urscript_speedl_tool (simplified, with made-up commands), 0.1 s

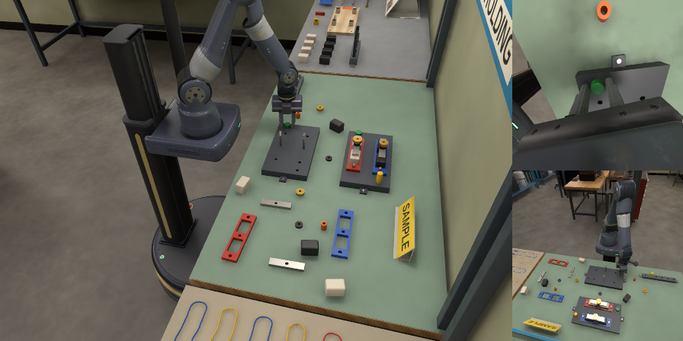R 66 936 1280, 0 100 -1, 99 0 -10, 32. Base. Camera 1816, -4 67 74, 100 6 0

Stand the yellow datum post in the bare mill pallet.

speedl(in_tool([0.012, 0.002, -0.089, 0.00, 0.00, 0.00]), a=5)
rq_move(180)
set_base([0.000, 0.000, 0.00])
